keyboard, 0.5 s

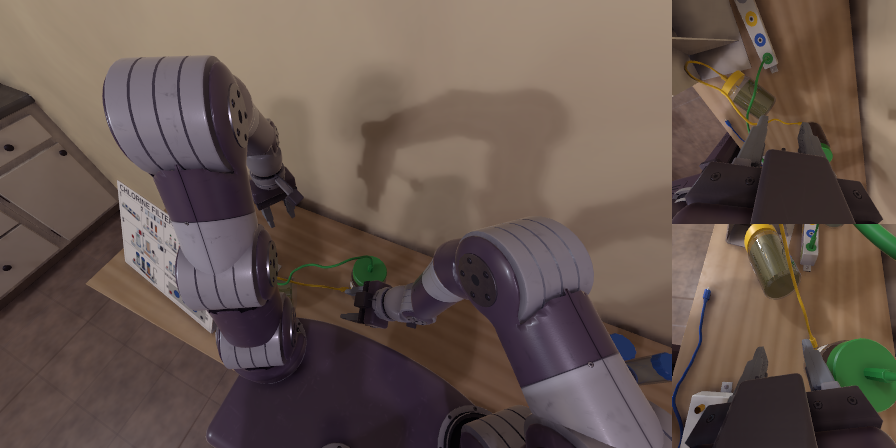R 35 684 238, -56 79 26, 20 -18 96, 50. L -136 537 408, 2 100 -3, 84 0 54, 44. Base. Camera 830, 0 81 58, 100 0 0

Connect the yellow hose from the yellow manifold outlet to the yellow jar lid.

R> a60 f33 w46 i5 e4 l2 L> a1
